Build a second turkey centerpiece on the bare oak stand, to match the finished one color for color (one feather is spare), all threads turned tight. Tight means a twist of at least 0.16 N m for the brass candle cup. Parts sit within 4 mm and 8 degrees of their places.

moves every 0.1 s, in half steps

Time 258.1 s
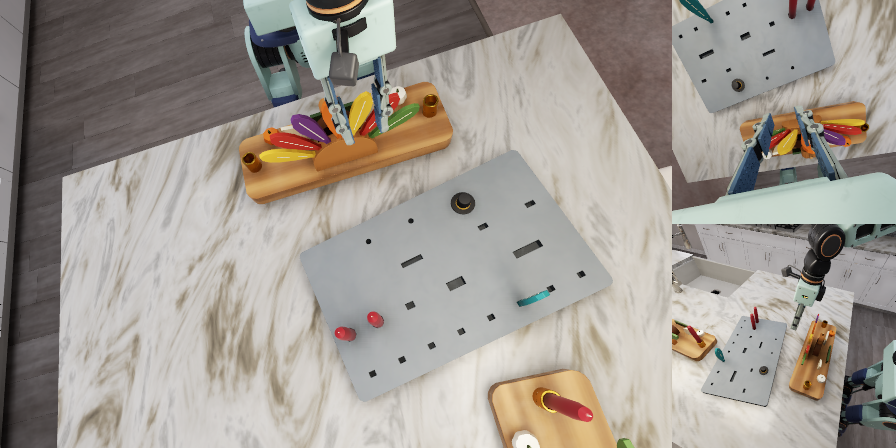C569 R495615326503599487405499468039e432525399

R604524466509492504500e555554400
R602526472509492504500e565556411
R598536477508492502500e567558423
R591548476506494501500e569560433
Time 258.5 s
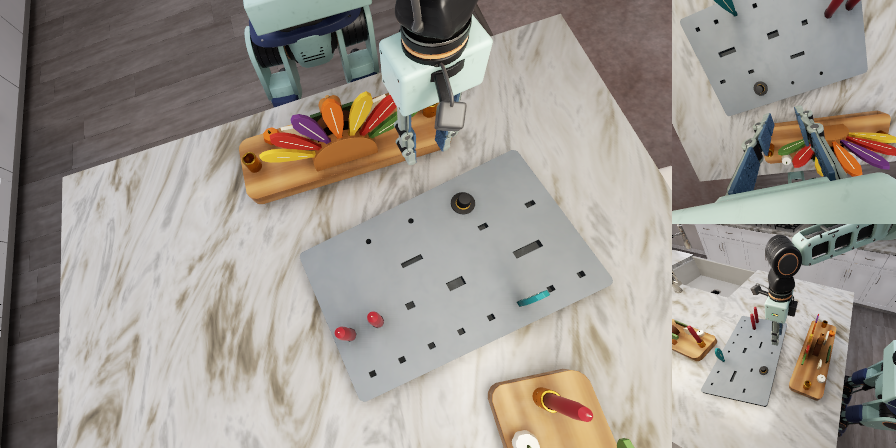C569 R516622319501600495407499462039e446537379

R581564478506494501500
R572578483504494500500
R555590487503496498500
R539594490502498499500
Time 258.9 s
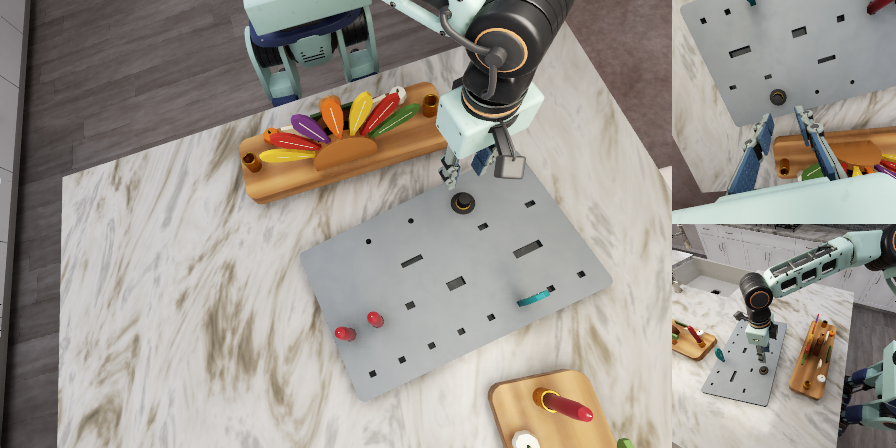C569 R530640316500600500409499459039e460551367

R525594494502498499500e522550470
R514584496e509542476
R506564499e502528485
R503540501e500514493
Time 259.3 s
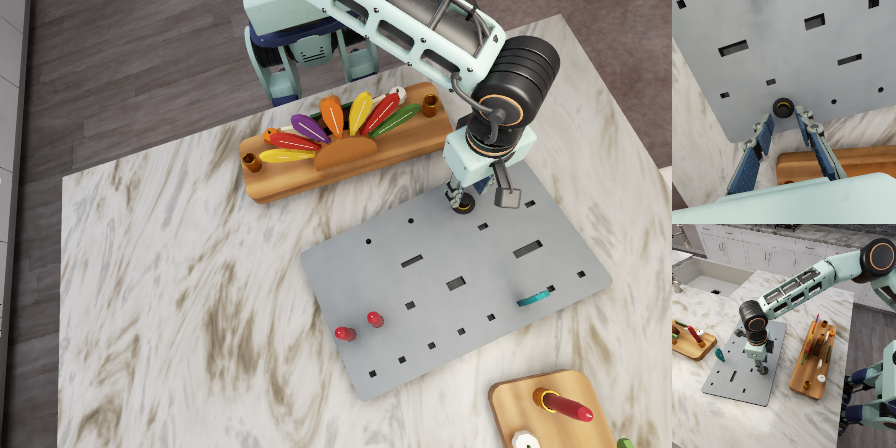C569 R533656315500600500409500459039e464560362

R501518502e498506497
hold
hold
hold
hold
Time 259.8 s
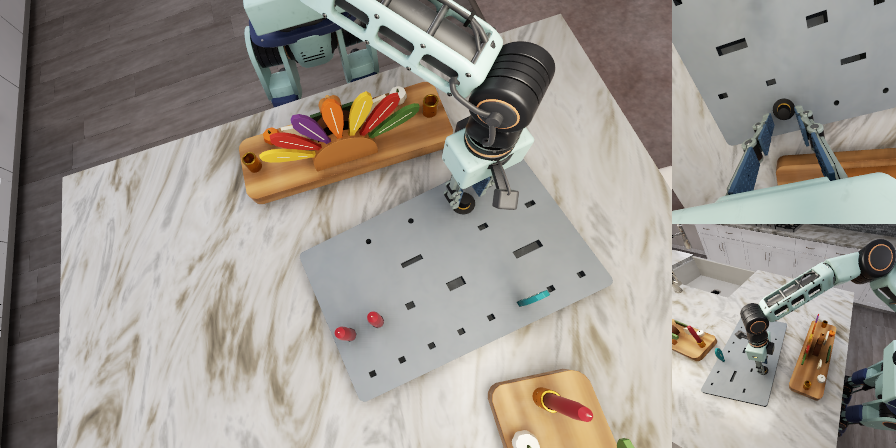C569 R533658315500600500409500459039e463561362

R499514498
R499528498498500501500
R500534500
R501528502
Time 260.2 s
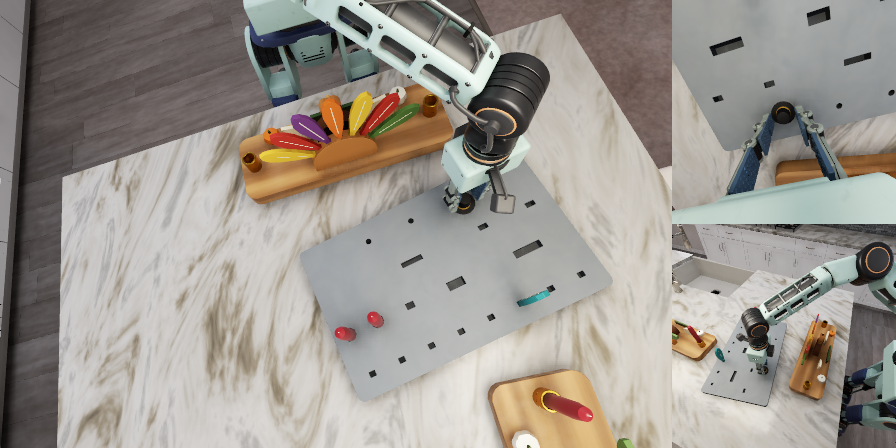C569 R533662315500600499409499459039e464563361

R500518500
hold
hold
R500498500500500500480
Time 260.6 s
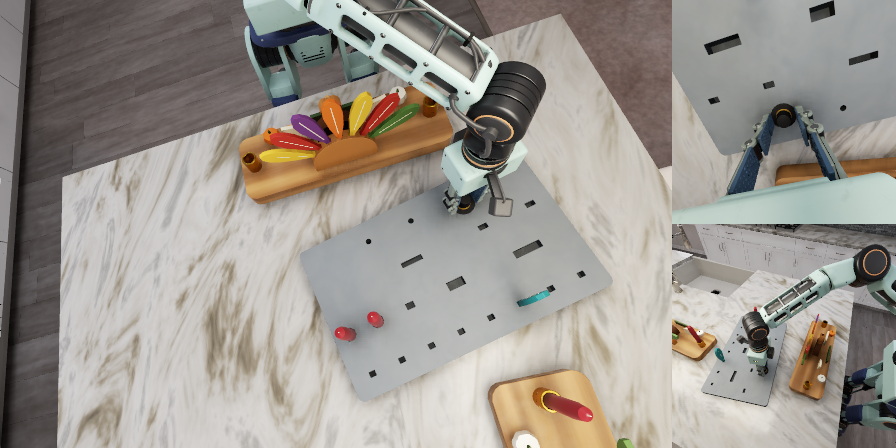C569 R533665315500600499409499459039e464564360

hold
hold
hold
R500500500500500500493
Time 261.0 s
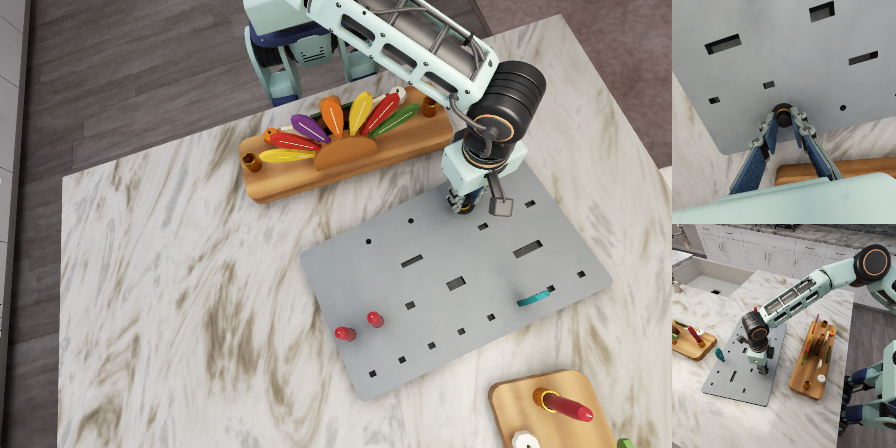C569 R533664315500600499409499459023e465564360

hold
hold
hold
R498484501
R498462501
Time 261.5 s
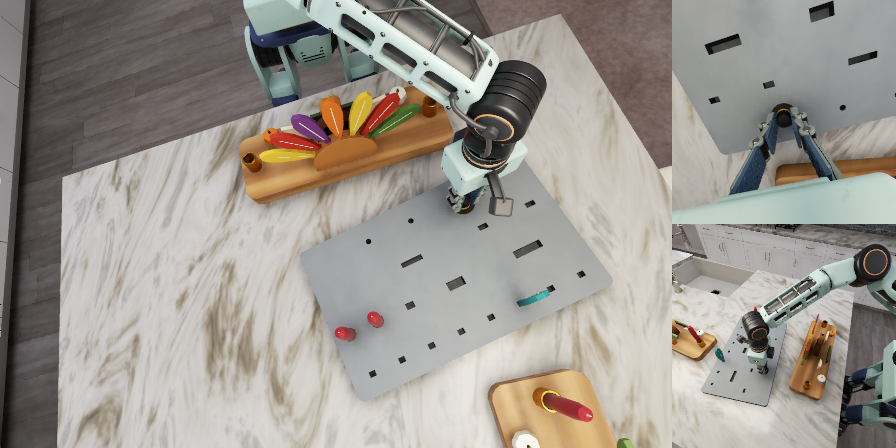C569 R533663315500600499409499459023e464563361

R495436503
R492420505e484464517
R485406509e476456522
R475400516500502500500e471448530
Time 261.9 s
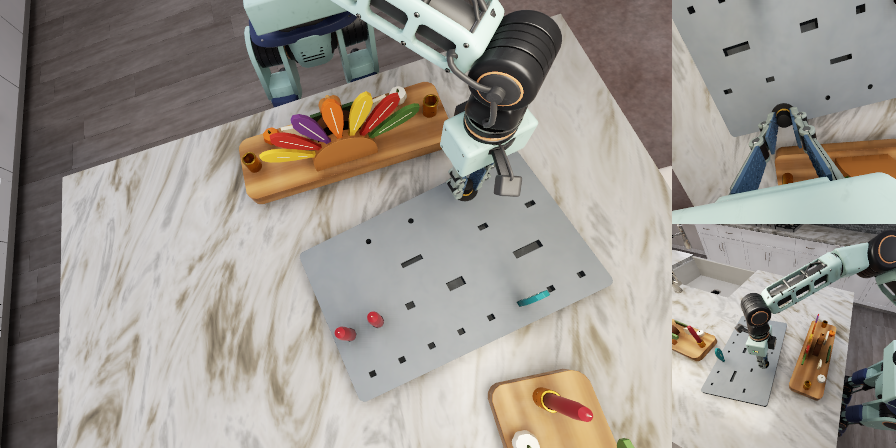C569 R531647316500600499409499459023e461555365

R465402524500504500500e466444536
R455406530503506501500
R442416536503506501500
R432426542501506502500
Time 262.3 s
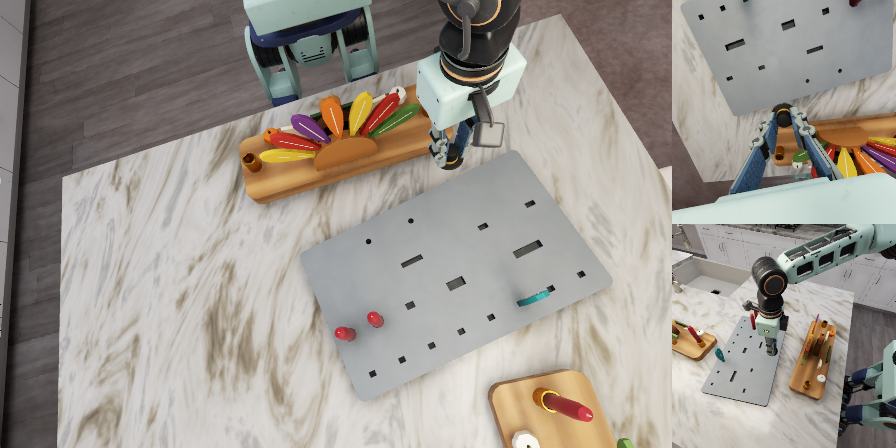C569 R522627322500600498408500462023e451542374

R426438548501506502500
R421448551503506501500
R417456552503508501500e442450574
R415460553503508501500
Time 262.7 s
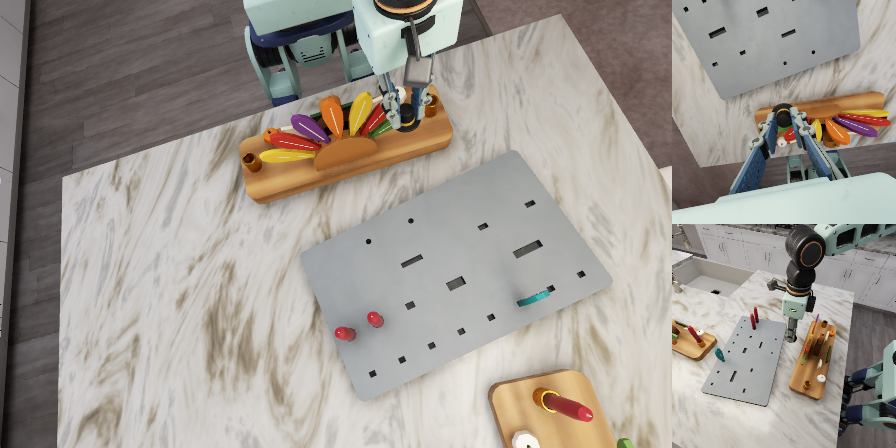C569 R505615333500600498406499466023e439529390

R412464555503508501500
R413472557503508501500
R414490555503508501500
R416508554504506502500e514464602
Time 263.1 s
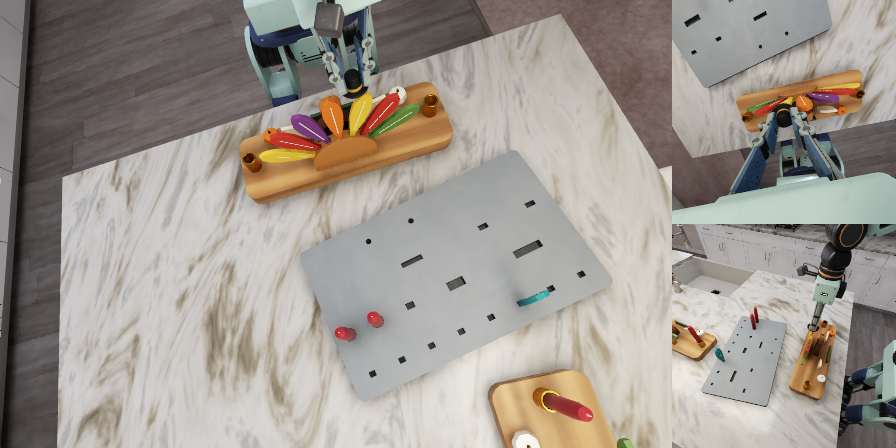C569 R486610345500600498404500472023e433518413

R432534542503506501500e523476575
R454554528
R473552517501502502500
R488536507
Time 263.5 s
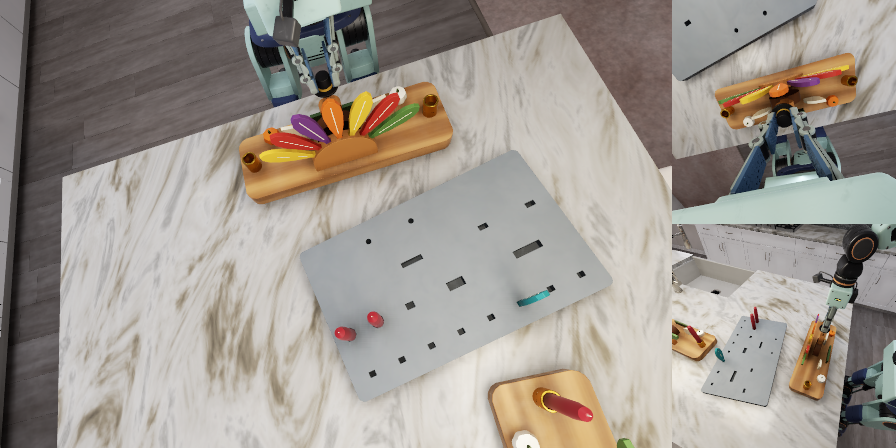C569 R475619352500600500403500475023e436515423

R498518501
hold
hold
hold
R500500500
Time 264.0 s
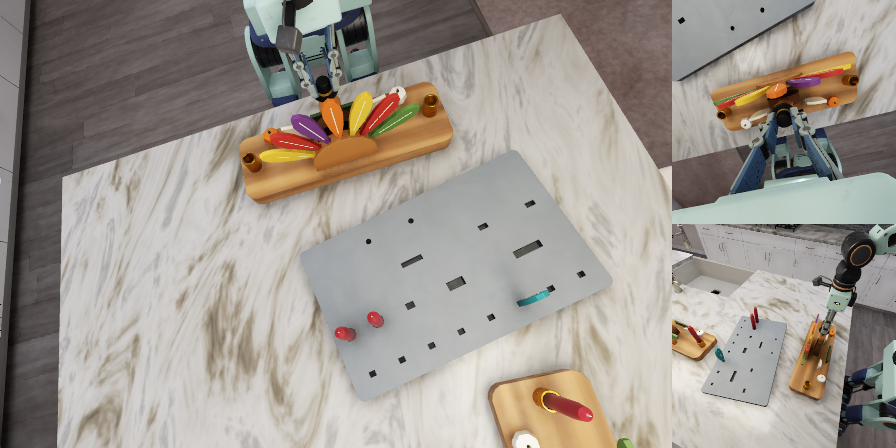C569 R475621352499600499403499475023e435516422

R500504500
R499508503
R499510503502502499500
R501510502
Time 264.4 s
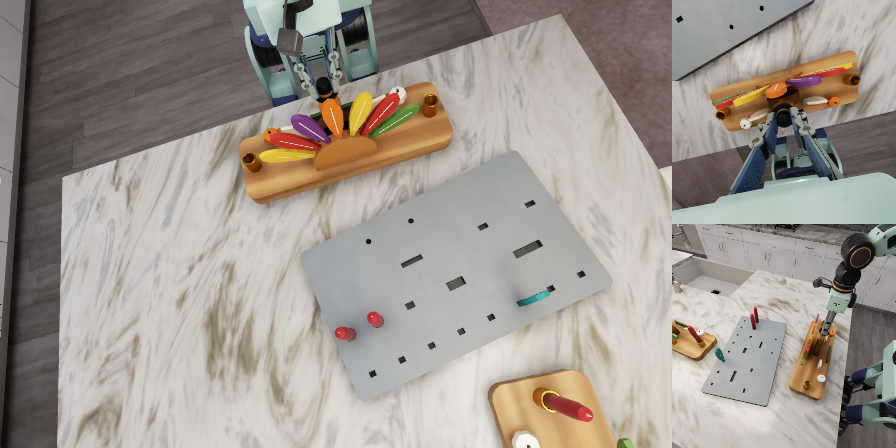C569 R475623353500600500403500475023e435516421

R500510500
R500510500
R500512500
R500512500
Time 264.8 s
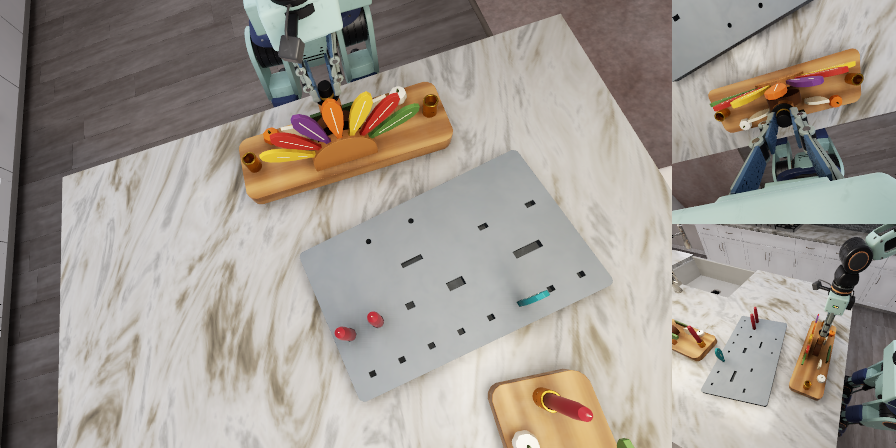C569 R475625353500600500403500476023e434516420

R500510500
R500510500
R500512500
R500512500
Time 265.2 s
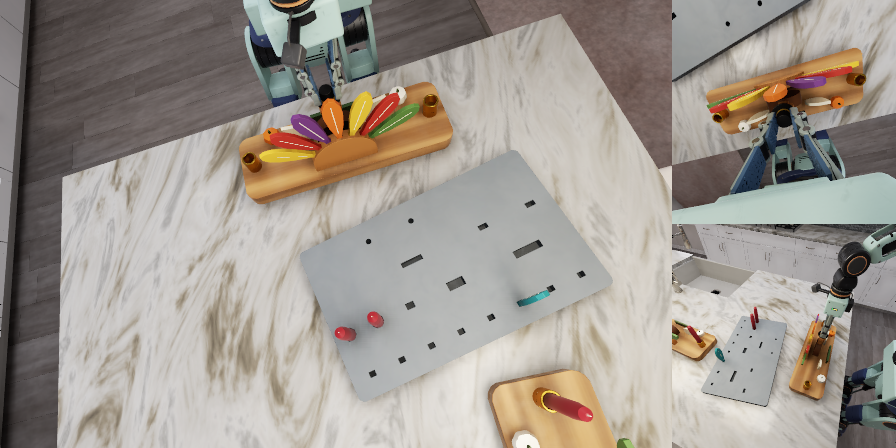C569 R475627353500600500403500476023e433517418

hold
R500504500
hold
hold
R500500500
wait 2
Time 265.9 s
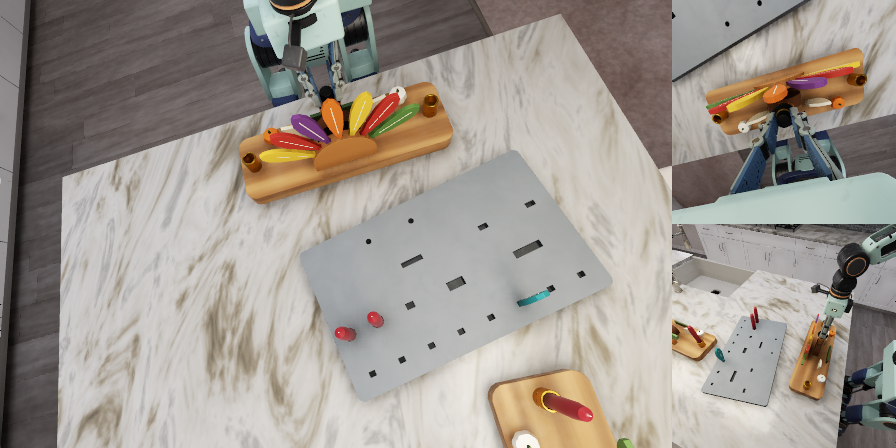C569 R475628352500600500403500476023e433517418

hold
R500500500500500500511
hold
hold
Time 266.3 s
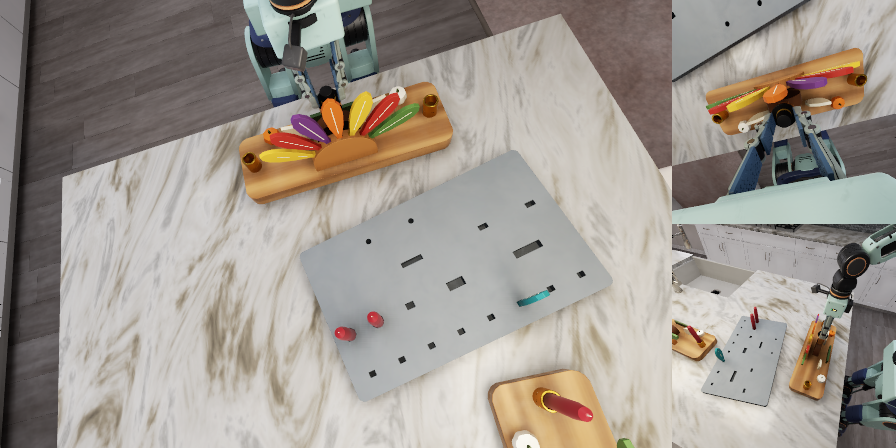C569 R475628352500600500403500476034e433517418

hold
R500496500
R500482500
R500466493
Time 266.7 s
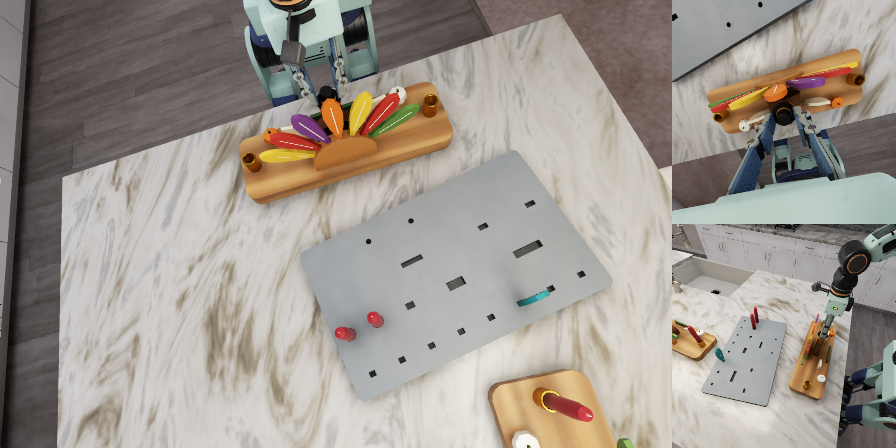C569 R475625352500600500403500476034e434516419

R504446476497498499500
R507434454496496498500
R510440428494496499500
R514458409493496497500e470528429
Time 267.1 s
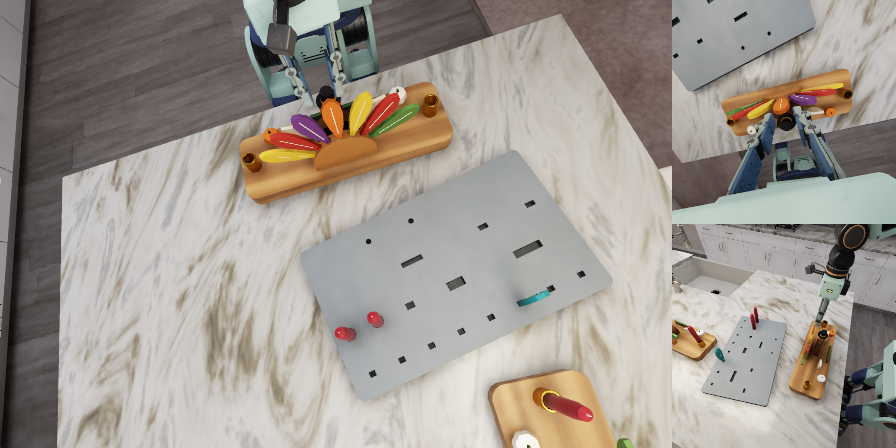C569 R477612341501600497404500473034e434517417

R517474398491494496500e471536415
R516486393491494496500
R518494392491494496500
R518502392489492497500
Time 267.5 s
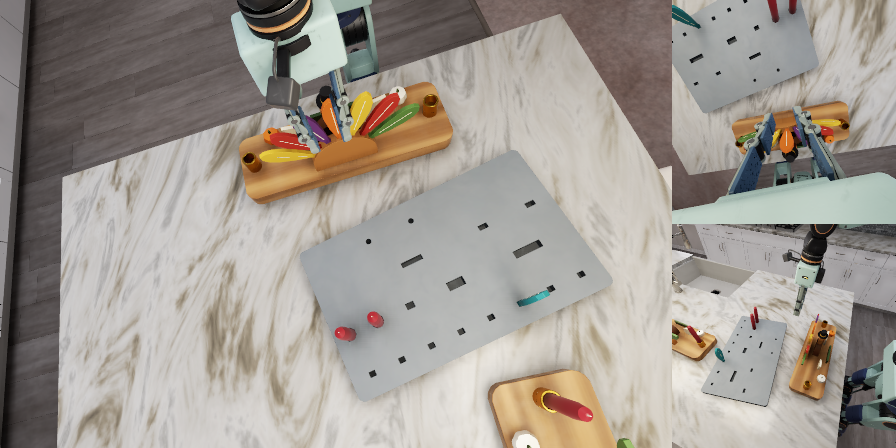C569 R480609318504600491405501469034e429526399

R517510391488492496500
R516518393488494496500e506552426
R516526393489494497500e511556427
R516532396487494498500e517556433
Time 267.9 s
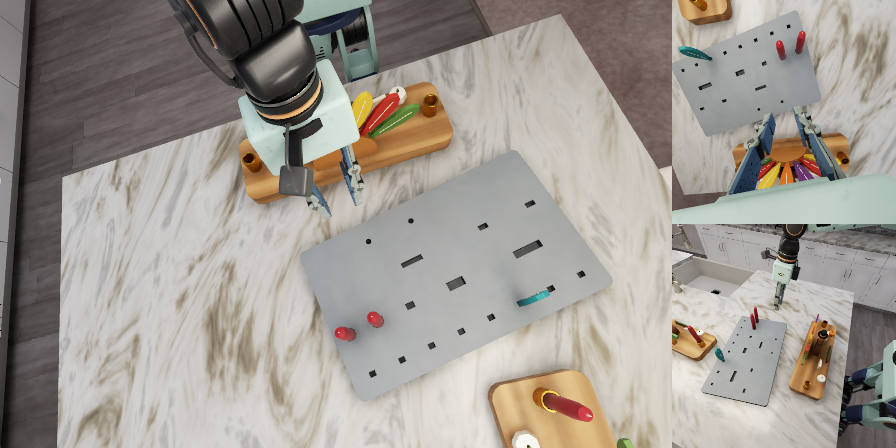C569 R483614295507599485407501464034e431537381

R518538400486494497500
R516546401488494496500
R516556408489494497500
R517564417490496499500
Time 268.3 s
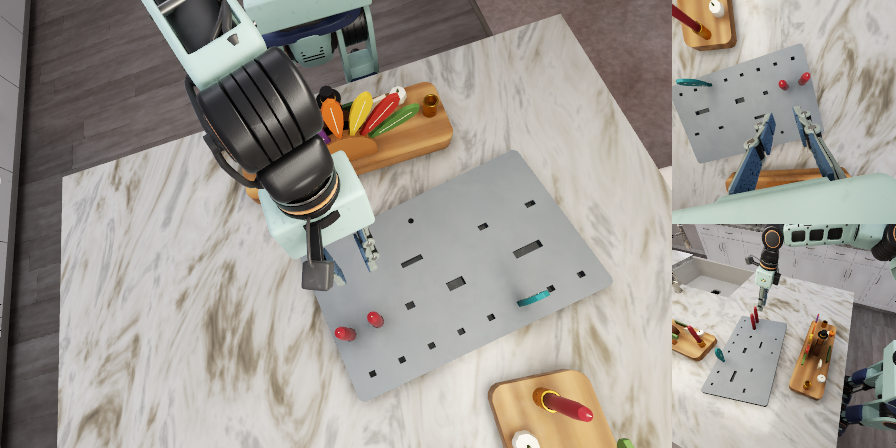C569 R487624275509597479408500460034e437551368

R515566434492498498500
R511560453494498499500
R505548471
R505532485
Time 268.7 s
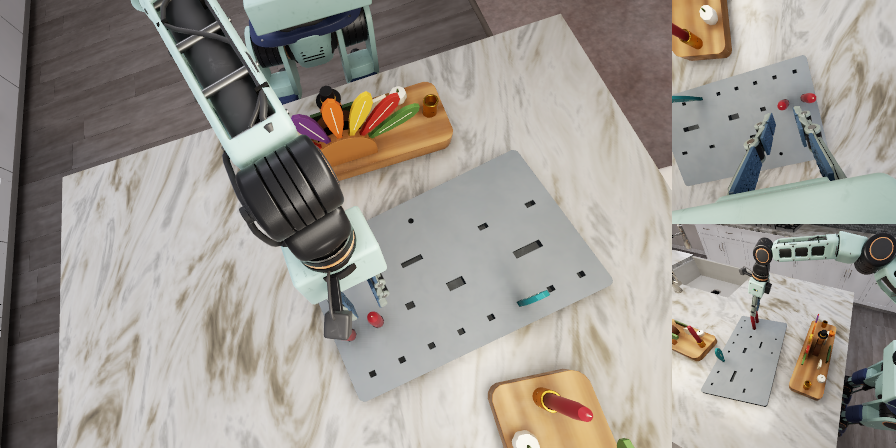C569 R489636266510597477409500459034e443562360

R501514494
R502502499497500499500
hold
hold
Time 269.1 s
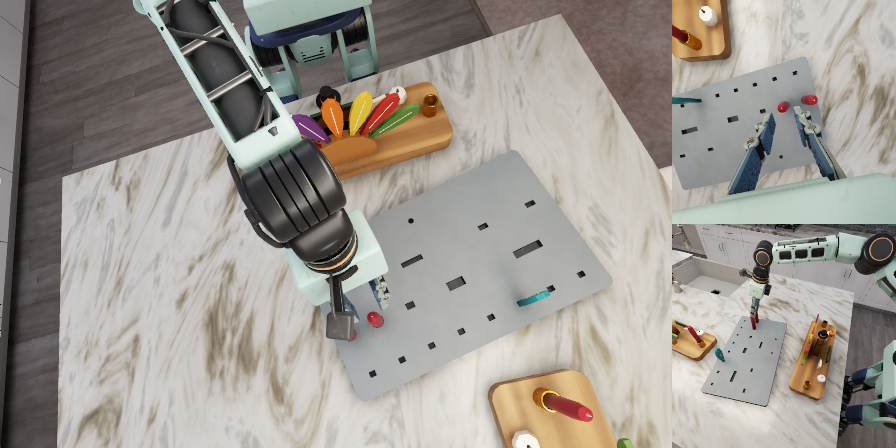C569 R489637265510597476409500459034e443563360

R501510497
R503524493
R505538490e501524490
R507544489498500501500e502528487
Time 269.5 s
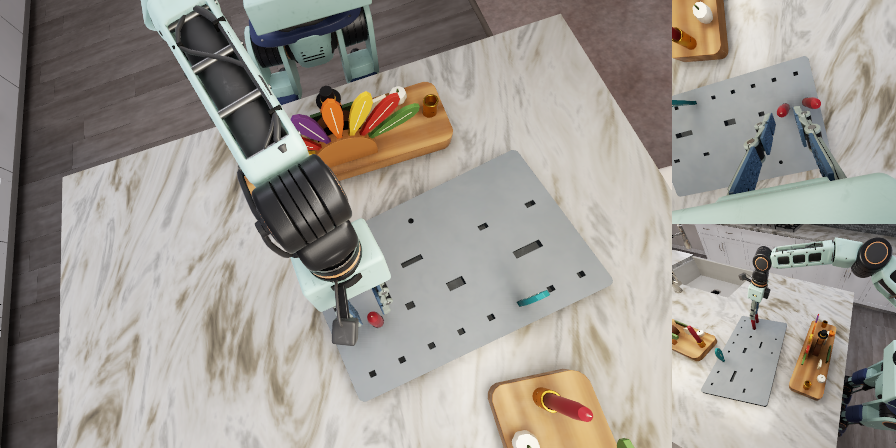C569 R490642264510597476409500459034e443565359

R507548489
R507548489
R504538491
R502526492
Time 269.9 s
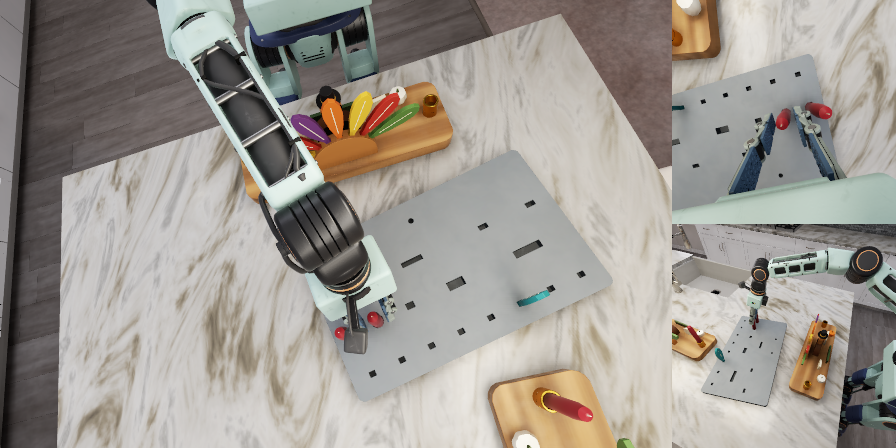C569 R491652262510596476409499459034e445571356

R501514497
hold
hold
hold
R500500500500500500481
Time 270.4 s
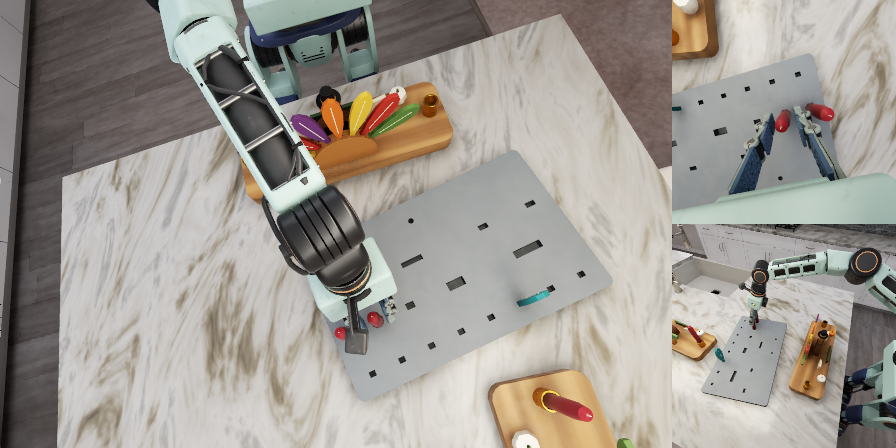C569 R491653261510596475409499459034e445572356

hold
hold
hold
hold
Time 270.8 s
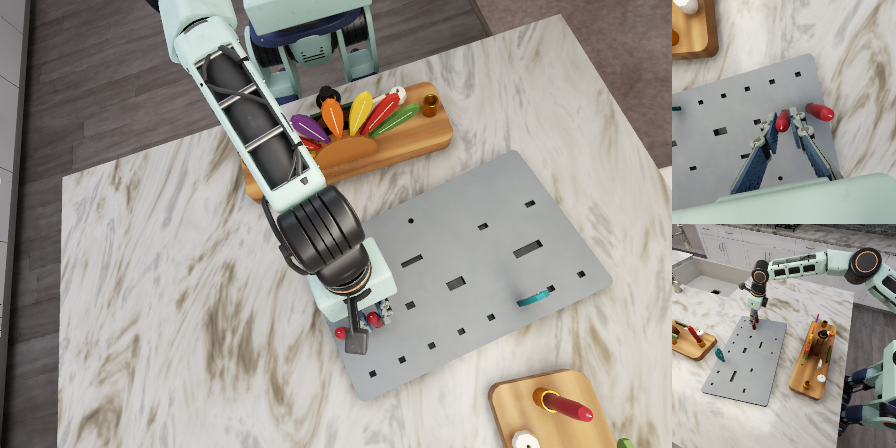C569 R491653261510596475409499459020e445572356

hold
R500500500500500500494
hold
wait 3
R500492500
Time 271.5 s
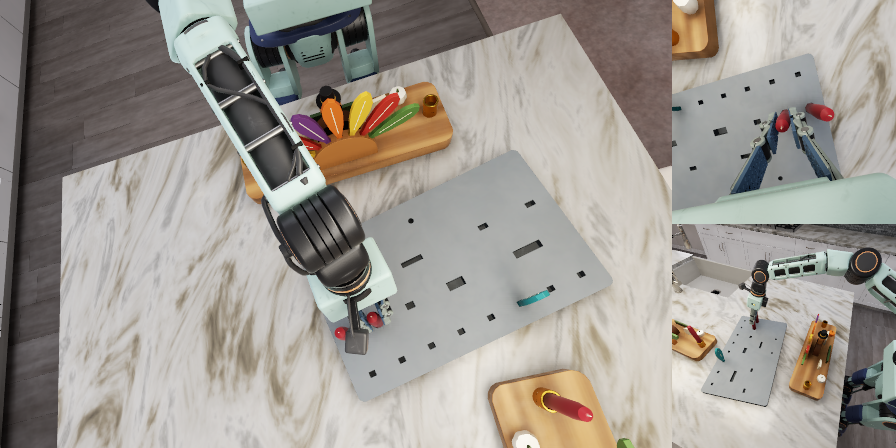C569 R491653261510596475409499459020e445572356

R500484500
R500474500
R501466502
R505450511
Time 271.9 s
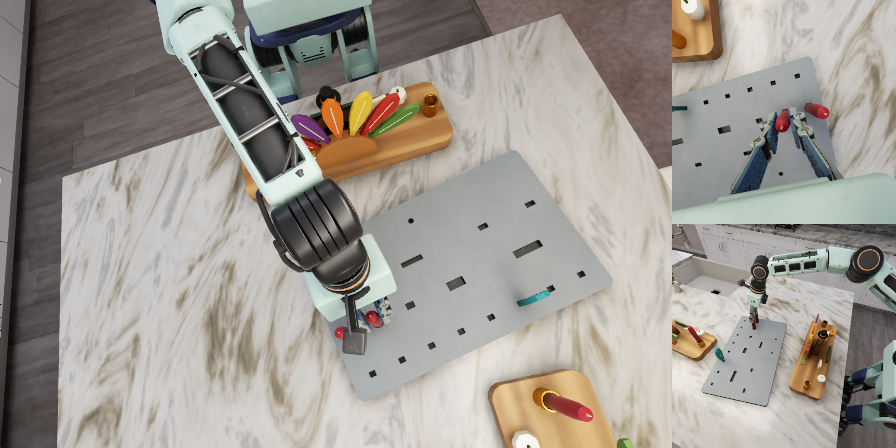C569 R491648262510596475409499459020e445570357

R510438527
R514430553500502500500
R519434576502504499500e473424543
R524444591502504499500e472424550
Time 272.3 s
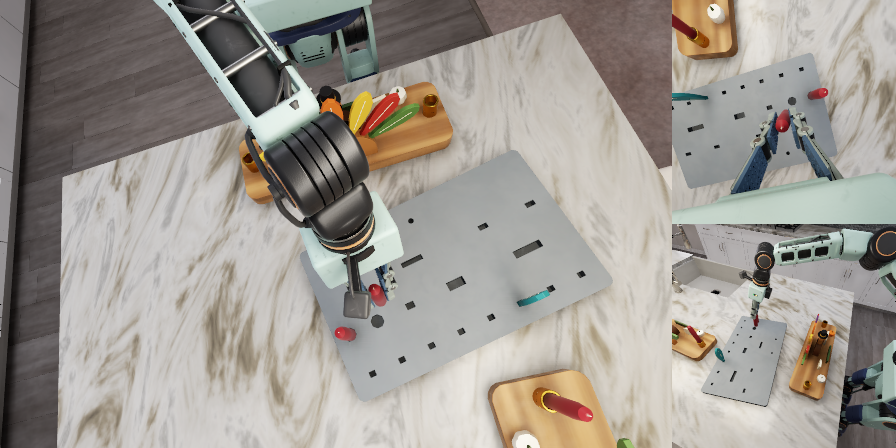C569 R494634272510596474408499460020e441556364

R528450598503504501500e481424557
R530458601503504501500e488428557
R529464600503506501500e494434558
R527468601
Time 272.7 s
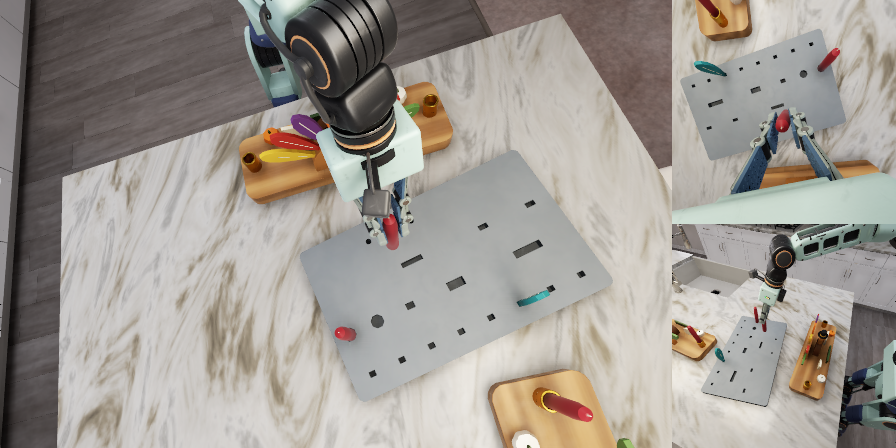C569 R500625293509596474407499464020e438540377

R530470601503504498500
R530470606502506499500
R530472606503506501500
R530474606503506501500e512456568
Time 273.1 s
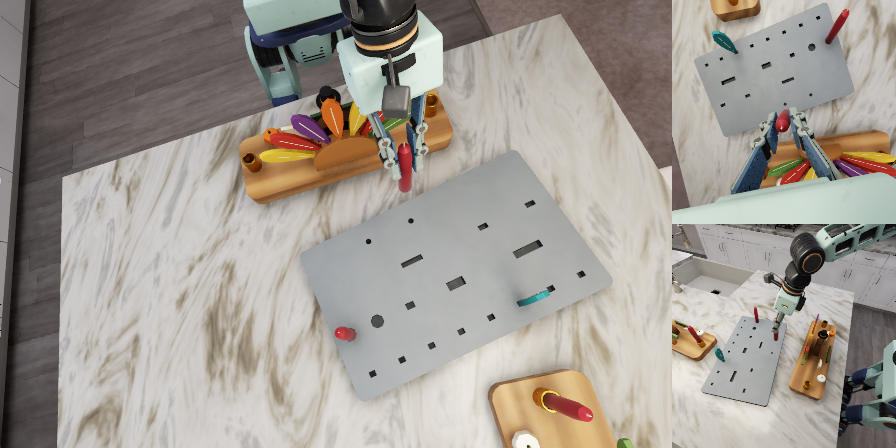C569 R506618316508596474406499467020e440527393

R532476605
R529478604503504501500
R530482606503506501500
R532488605502506499500e526468583
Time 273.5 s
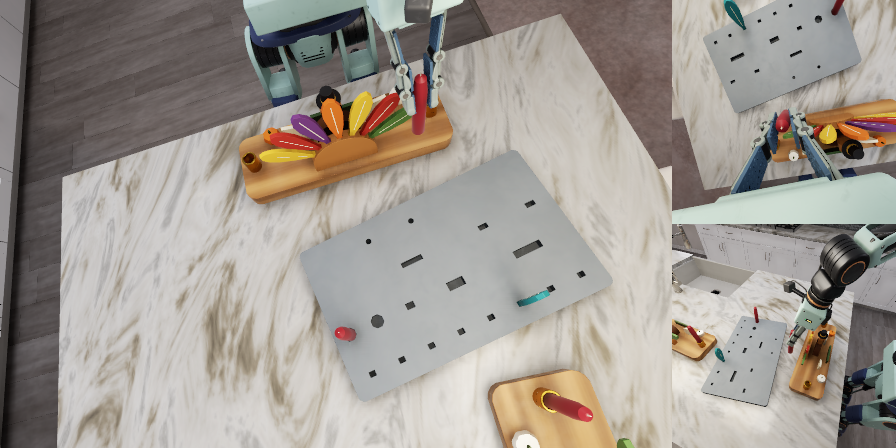C569 R513614339507596474404499471020e445518410

R532498605502504499500e528474584
R529522600502504499500
R526548587503504501500
R518568564
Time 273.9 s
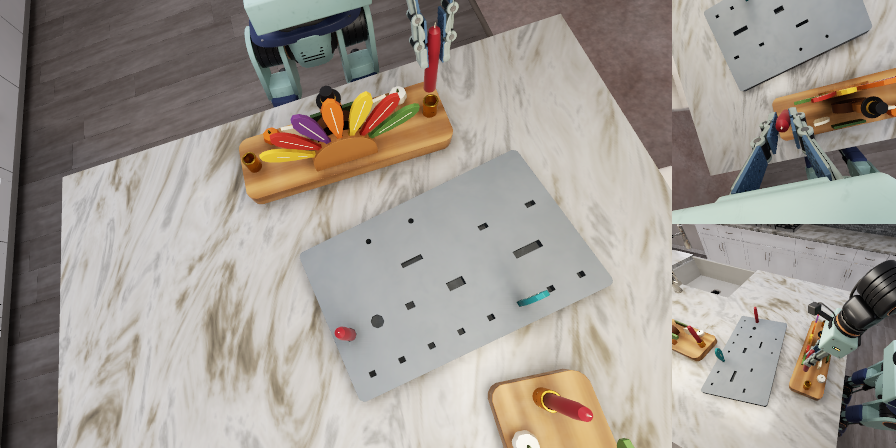C569 R519619360506596474403499474020e451514425

R512572538502502499500
R506560517
R504540507
R501518502
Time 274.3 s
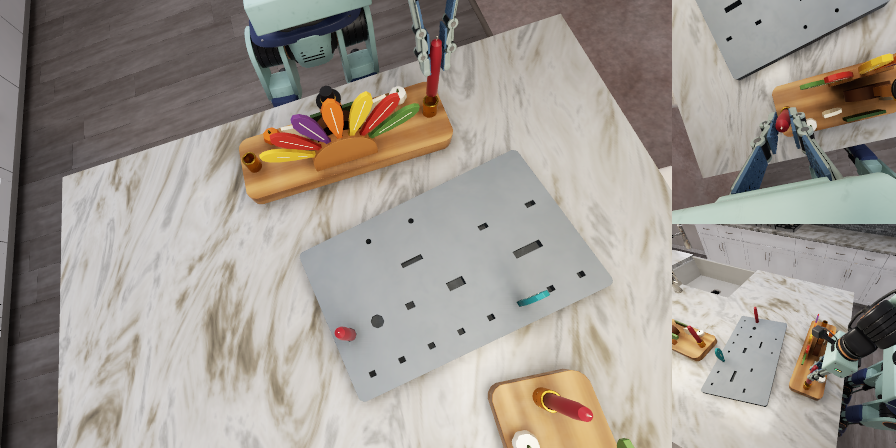C569 R521631365506596474403500475020e452515418

hold
R500500500
hold
hold
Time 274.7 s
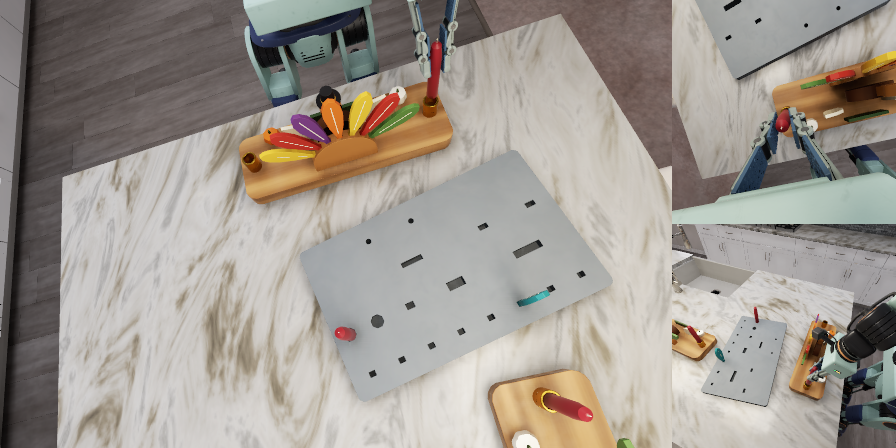C569 R521632365506596474403500475020e452515417

R500504500
R500508500
R500512500501500502500
R500512500
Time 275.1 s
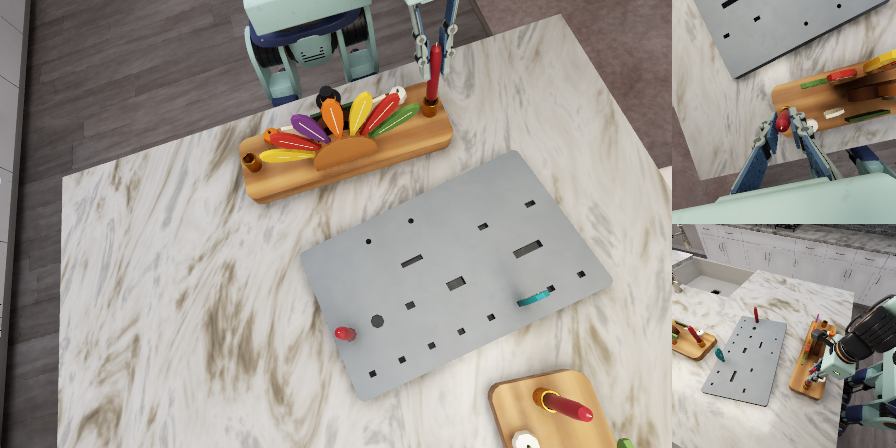C569 R521634365506597475403499475020e453516415

R500510500
R500510500
R500510500
R500512500
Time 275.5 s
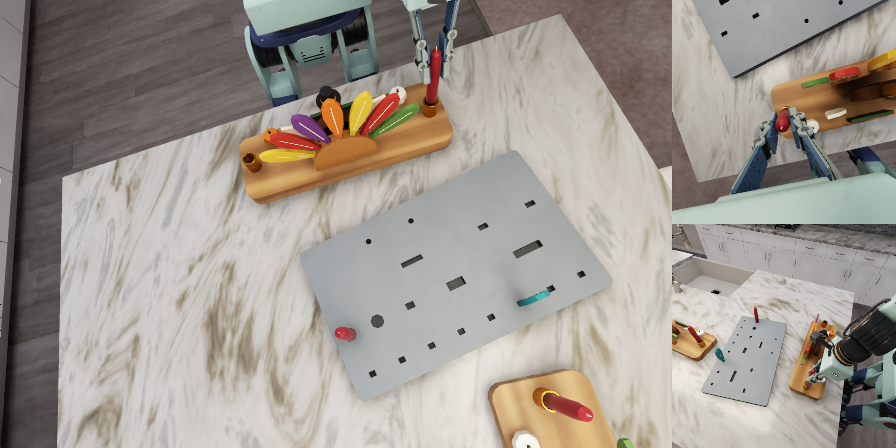C569 R521636365506597475403499475020e453517413

R500510500
R500510500
R500510500
R500512500
